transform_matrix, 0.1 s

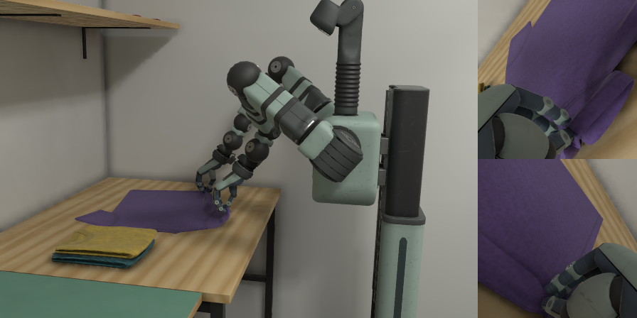R 518 -298 19, -4 -1 -100, 98 18 -4, 0, tips 8 36 102, 14 47 105, 4 50 105, -10 44 102. L 384 -19 46, -5 -1 -100, -99 -13 5, 0, tips 15 -41 101, 22 -48 105, 4 -45 104, -10 -42 102. Base. Camera 67 1416 497, 19 -96 -20, -98 -20 2
right matrix: -0.176 0.984 -0.039 0.518 0.984 0.176 -0.012 -0.298 -0.005 -0.040 -0.999 0.019; gripper: 0.000; thumb: 0.008 0.036 0.102; index: 0.014 0.047 0.105; middle: 0.004 0.050 0.105; ring: -0.010 0.044 0.102
left matrix: 0.133 -0.990 -0.051 0.384 -0.991 -0.133 -0.012 -0.019 0.005 0.052 -0.999 0.046; gripper: 0.000; thumb: 0.015 -0.041 0.101; index: 0.022 -0.048 0.105; middle: 0.004 -0.045 0.104; ring: -0.010 -0.042 0.102
base: 0.000 0.000 0.000

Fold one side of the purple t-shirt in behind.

right matrix: -0.176 0.982 -0.071 0.521 0.984 0.176 -0.013 -0.298 0.000 -0.072 -0.997 0.024; thumb: 0.016 0.060 0.090; index: 0.017 0.031 0.098; middle: 0.004 0.041 0.101
left matrix: 0.142 -0.987 -0.076 0.395 -0.990 -0.142 -0.008 -0.016 -0.003 0.077 -0.997 0.063; thumb: 0.017 -0.059 0.090; index: 0.017 -0.033 0.098; middle: 0.004 -0.040 0.101
